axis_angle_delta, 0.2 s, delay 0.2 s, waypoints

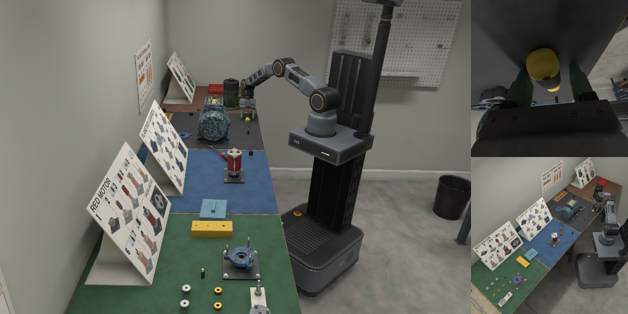R 50 -533 21, 26 30 -92, -76 65 0, 59. Base. Camera 1606 998 840, -62 -64 -45, -73 68 4

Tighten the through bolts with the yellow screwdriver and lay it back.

position: 0.0 0.0 -0.4
base: 0.0 0.0 0.1
